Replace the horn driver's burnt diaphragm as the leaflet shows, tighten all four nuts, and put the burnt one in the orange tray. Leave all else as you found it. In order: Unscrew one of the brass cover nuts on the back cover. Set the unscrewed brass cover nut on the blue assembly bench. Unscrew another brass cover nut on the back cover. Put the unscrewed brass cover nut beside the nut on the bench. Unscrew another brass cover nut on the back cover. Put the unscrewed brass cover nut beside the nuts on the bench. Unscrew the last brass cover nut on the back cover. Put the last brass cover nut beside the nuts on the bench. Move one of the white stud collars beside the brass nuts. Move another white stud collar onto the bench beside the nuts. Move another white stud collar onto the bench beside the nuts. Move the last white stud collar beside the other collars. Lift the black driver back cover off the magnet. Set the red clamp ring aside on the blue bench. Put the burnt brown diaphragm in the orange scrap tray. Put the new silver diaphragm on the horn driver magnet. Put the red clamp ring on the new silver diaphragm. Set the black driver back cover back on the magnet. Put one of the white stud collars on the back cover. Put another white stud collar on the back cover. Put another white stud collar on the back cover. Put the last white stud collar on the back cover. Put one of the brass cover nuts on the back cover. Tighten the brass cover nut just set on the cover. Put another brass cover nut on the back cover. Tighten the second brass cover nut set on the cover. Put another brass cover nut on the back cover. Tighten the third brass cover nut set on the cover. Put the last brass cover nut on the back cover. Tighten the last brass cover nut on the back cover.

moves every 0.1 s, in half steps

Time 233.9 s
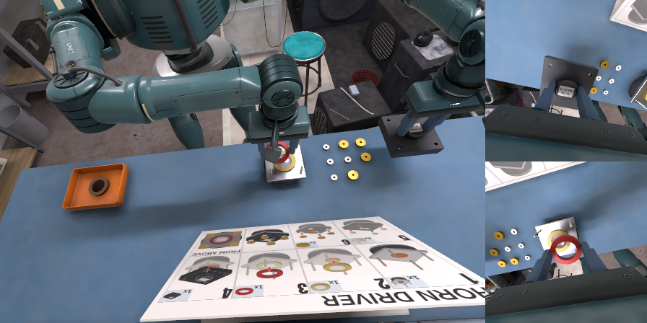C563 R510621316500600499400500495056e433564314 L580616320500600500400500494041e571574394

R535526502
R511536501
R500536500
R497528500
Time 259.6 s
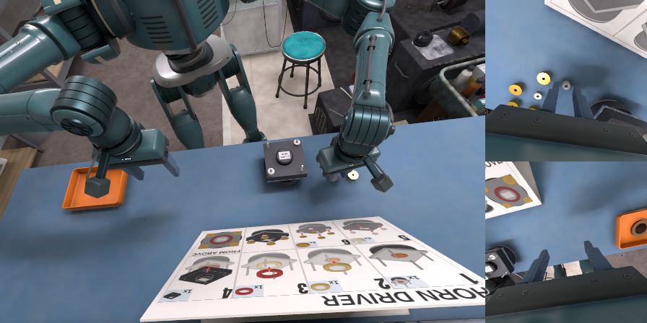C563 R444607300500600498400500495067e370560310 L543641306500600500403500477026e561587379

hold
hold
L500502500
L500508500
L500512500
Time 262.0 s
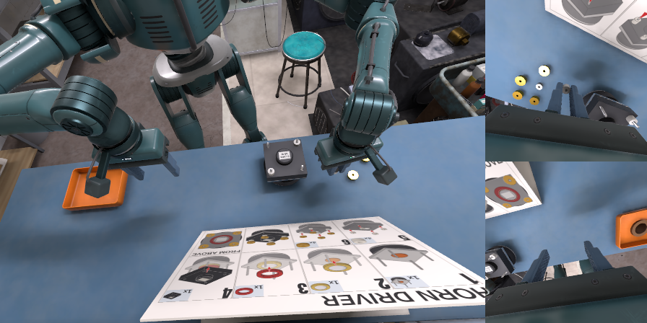C563 R445607300500600498400500495067e370560310 L539630307500600499403500477014e561582378

L423438503
L420468503
L437492502
L460504501
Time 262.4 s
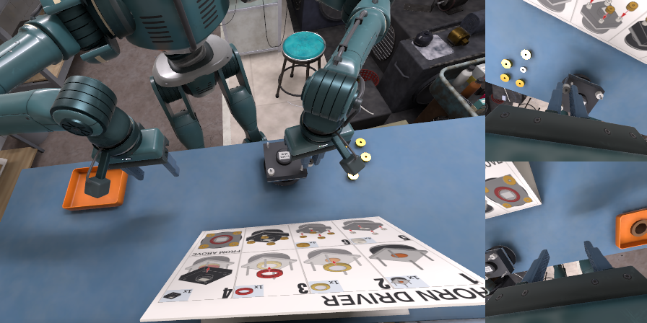C563 R444607300500600498400500495067e370560310 L524621307500600500403500477014e557578374

L480508501
L494506499
hold
hold
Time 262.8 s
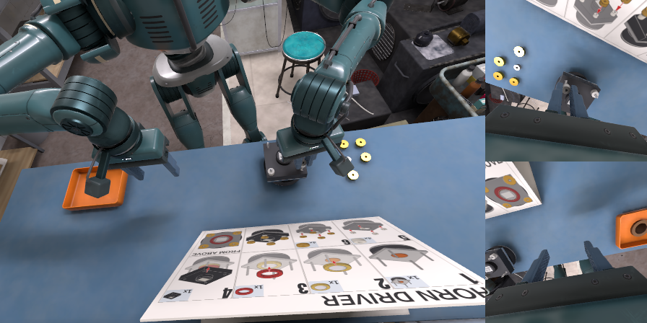C563 R444607300500600498400500495067e370560310 L521622308500600500403500477014e556579373

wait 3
L500502500
hold
L500506497
L500510497
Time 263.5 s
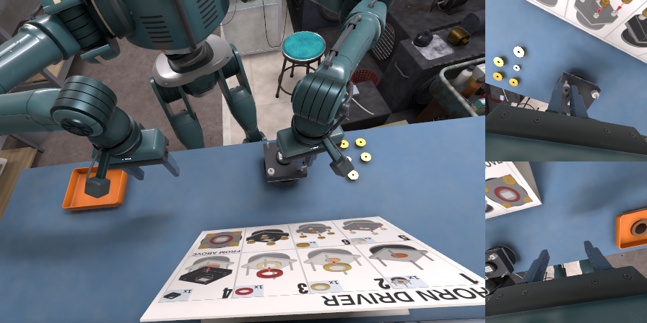C563 R444607300500600498400500495067e370560310 L521623307500600500403500477014e556579373

L500512500
L501510502
L500510500
L500512500
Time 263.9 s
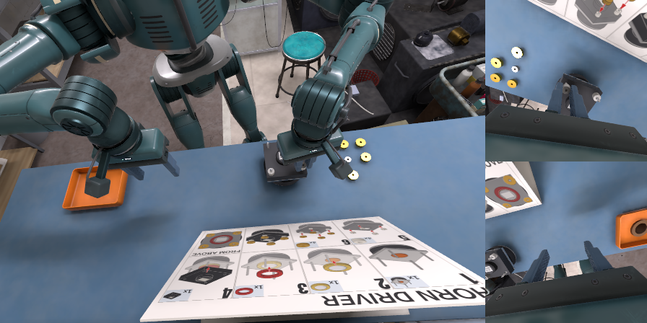C563 R444607300500600498400500495067e370560310 L522625307500600500403500477014e556580373

L500512500
L500512500
L500512500
L500512500
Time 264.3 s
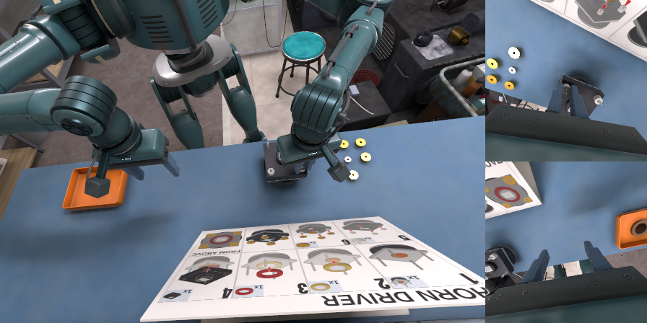C563 R444607300500600498400500495067e370560310 L522628307500600500403500477014e556581373

L500510500
L500506500
hold
L500502500
hold
L500502500500500500512
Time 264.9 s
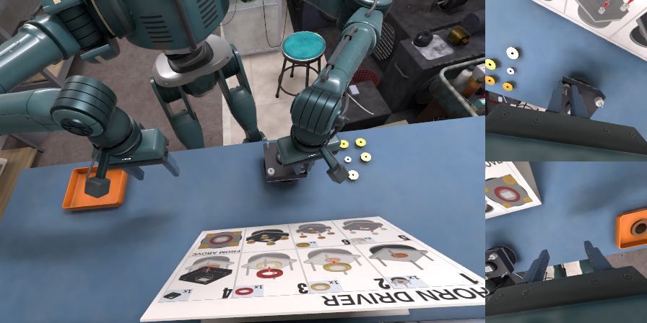C563 R444607300500600498400500495067e370560310 L521629307500600500403500477014e556582373

hold
hold
hold
hold
L500494500
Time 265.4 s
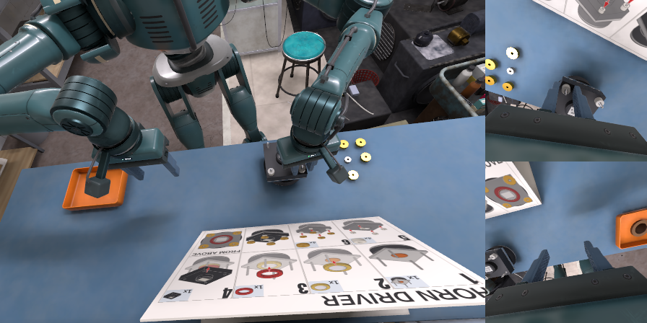C563 R444607300500600498400500495067e370560310 L521629307500600500403500477026e556582373

L500486500
L500476500
L504468502
L525470508
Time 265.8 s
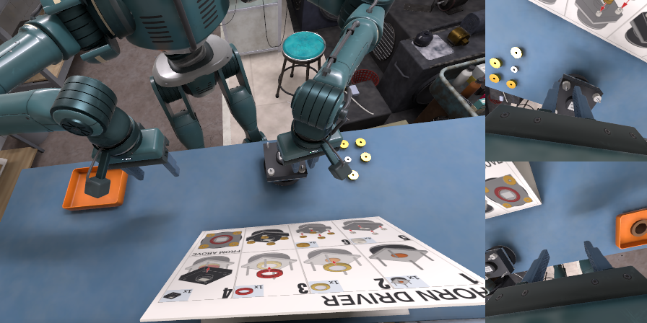C563 R444607300500600498400500495067e370560310 L522626307500600500403500477026e556580373

L552478520e528484529
L585488532e543490550
L607498540e549498563
L604524539e542510561
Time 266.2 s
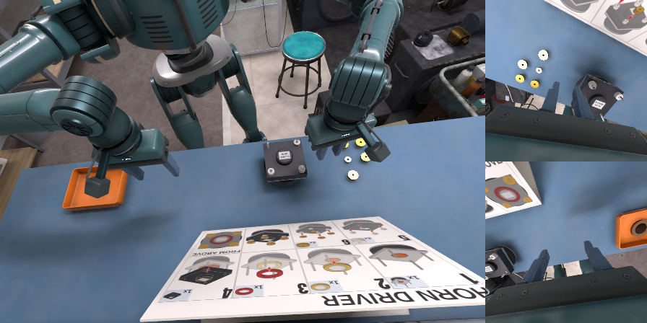C563 R444607300500600498400500495067e370560310 L539622313500600499403500477026e565578383

L588548532e530518550
L559566522e518524535
L537574514e509528524
L516564507e503524513
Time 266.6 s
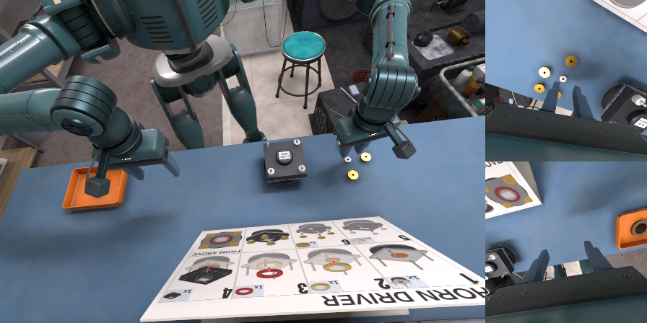C563 R444607300500600498400500495067e370560310 L553635318499600500403499477026e569583392

L507544502
L500524500
L500510500
L500504500
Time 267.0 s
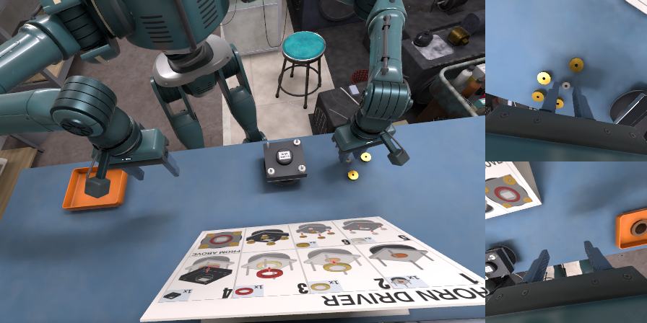C563 R444607300500600498400500495067e370560310 L554641319500600500403500477026e569586392

hold
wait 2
L500500500
L500506500
L500510500
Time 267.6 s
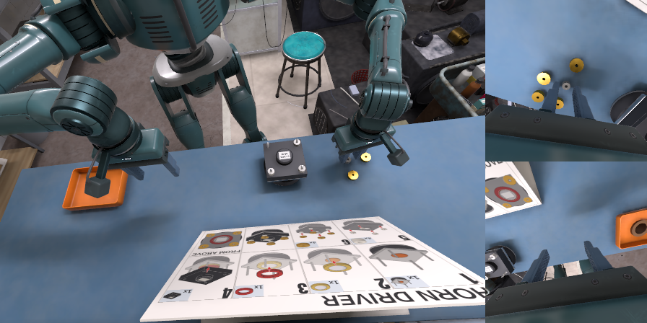C563 R444607300500600498400500495067e370560310 L554642319500600500403500477026e569586392

L500512500
L500512500
L500512500
L500508500
